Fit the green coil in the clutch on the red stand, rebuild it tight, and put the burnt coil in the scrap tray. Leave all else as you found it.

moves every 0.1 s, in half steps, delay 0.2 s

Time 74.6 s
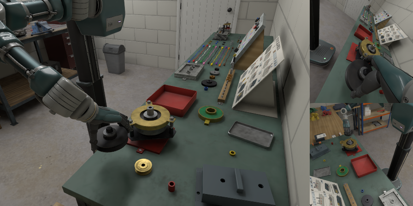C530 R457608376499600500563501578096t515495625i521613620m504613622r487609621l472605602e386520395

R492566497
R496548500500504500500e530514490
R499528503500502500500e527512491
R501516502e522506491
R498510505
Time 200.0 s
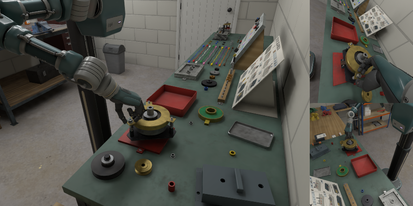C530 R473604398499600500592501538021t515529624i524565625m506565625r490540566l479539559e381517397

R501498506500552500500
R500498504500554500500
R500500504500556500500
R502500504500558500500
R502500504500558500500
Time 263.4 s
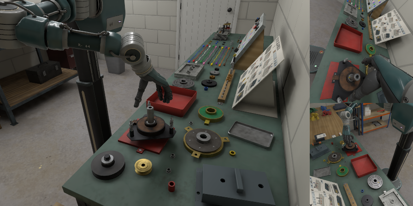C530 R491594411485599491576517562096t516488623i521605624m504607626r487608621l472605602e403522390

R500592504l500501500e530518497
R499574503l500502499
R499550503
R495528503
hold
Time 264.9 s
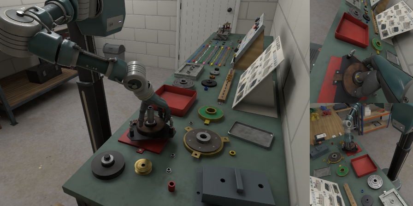C530 R491616412485599491576517563089t515500625i521603625m504605626r487599622l472599605e409527389

Rt500505500r500501500l500496502
Rt500505500r500501500l500491504
Rt500505500l500499501
Rt500504500l500499501
Rt500504500l500495501
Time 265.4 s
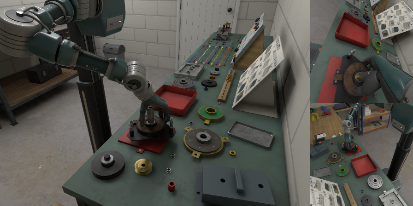C530 R491616411485599491576517563083t515507625i521604625m504605626r487598621l472592608e409527389

Rt500504500l500495502
Rt500504500l500496501
Rt500503500l500494500
Rt500503500l500496500
Rt500501500i500496501r500501500l499512496
Rt500506499i500494502m500498500
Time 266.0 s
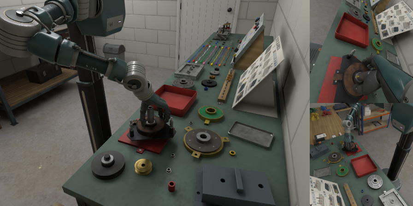C530 R491616411485599491576517563077t515512625i521604625m504605626r487598621l473586609e409527389

Rt500510499i500492502m500497500
R499502503r500499500
R499504503t500510499m500497500r500498500
R499508503t500511499i500492502l500499500
R499512503r500498501
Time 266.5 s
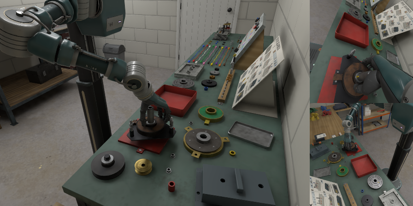C530 R491616411486599491576517562075t515514624i521602625m504604625r487598621l472598606e409527389

hold
R497508504
hold
Rt501511499i499494501
hold
Rt501516498i499492502m501497501
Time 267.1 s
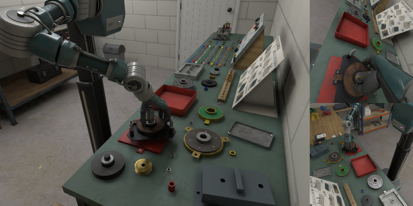C530 R491617412486599491576517562074t515513624i522602625m503603625r487597622l472597606e410527389

Rt502527495i499486503m501494501r500498500
Rt503536491i498480503m501491501r501497500
Rr501496500
Rt503538490i498477502m500488501l500499501
Rr500496500l500498501
Rm501488500
Rm501489500r500496500
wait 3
Ri499479502r501495500
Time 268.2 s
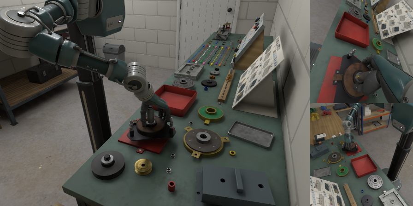C530 R491617412485598491576517563072t515514625i522601625m503602625r487596621l472595607e410527389

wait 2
R497504504
R497500504
R497496504
R497492504
R497488504
R497484504
R499480503
R499478503
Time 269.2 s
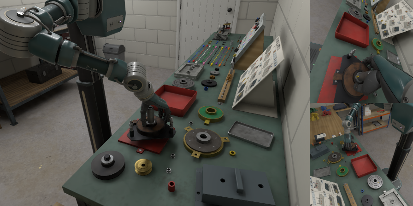C530 R491616411485598491576517563072t515515625i522602625m503602625r487596621l472595607e409527389

R500474504
R500468504
R500466504
R500468504
R499470503
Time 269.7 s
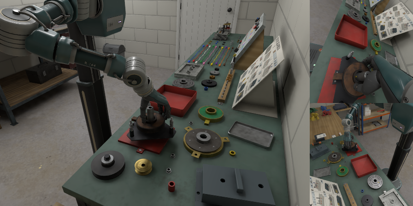C530 R491611411486599491576517563072t516515625i522602625m503603625r487596621l472595607e408526389

R499466503
R499456503
R500446504
R500436504
R500432504
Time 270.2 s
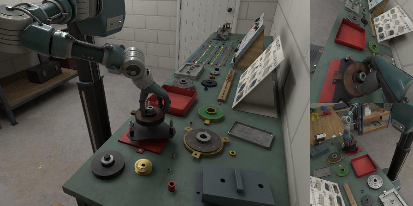C530 R491604411486599491576517563072t516515625i522602625m503603625r487596621l472595607e405524389

R500440504
R501450502
R499468503i498477502m502487501r501494501
R499482503
hold
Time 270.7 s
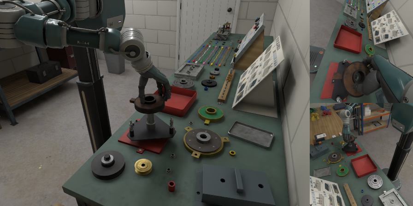C530 R491591411486599491576517562072t516515625i521602625m503602625r487596621l472595607e402522390

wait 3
R500494504
hold
hold
R500494504
hold
hold
R507494523498484501500t501537489r501495500
R516494546498468501500e539500492
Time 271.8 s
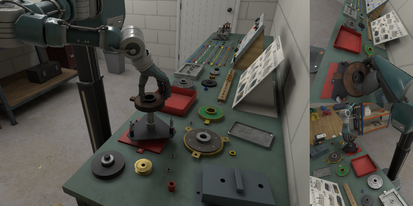C530 R491590412486599491576517562072t516515625i521601625m504602625r487596622l472595607e402522390

R528494575500446500500e573502491
R537496593500432500500e594506492
R539496603500422500500e607514496
R539498603498422501500e615514504
R537498602500422500500e620510513
